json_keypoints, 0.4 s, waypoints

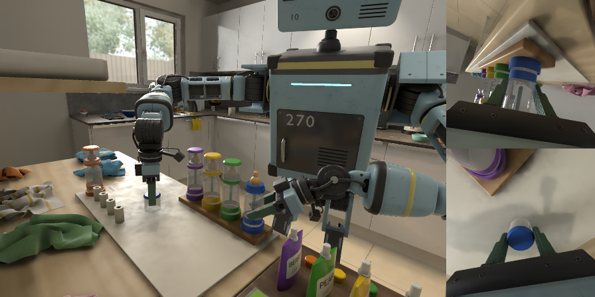R 447 -390 48, 1 0 -100, 69 73 0, 50. L 388 -79 75, 29 -81 -51, 95 33 1, 50. Base. Camera 907 128 380, -83 -49 -25, -51 86 3
{"right": {"points": [445.9, -389.5, 168.0, 423.0, -415.3, 47.9, 470.9, -364.7, 48.1]}, "left": {"points": [353.7, 18.0, 136.1, 421.2, -68.0, 75.5, 354.9, -90.9, 74.7]}, "base": [0.0, 0.0, 0.000]}

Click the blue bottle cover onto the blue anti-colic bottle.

{"right": {"points": [445.2, -388.1, 177.0, 425.5, -410.5, 56.9, 467.0, -366.6, 57.1]}, "left": {"points": [353.5, 17.7, 136.2, 416.2, -70.0, 75.5, 359.5, -89.5, 74.9]}, "base": [0.1, 0.0, 0.000]}
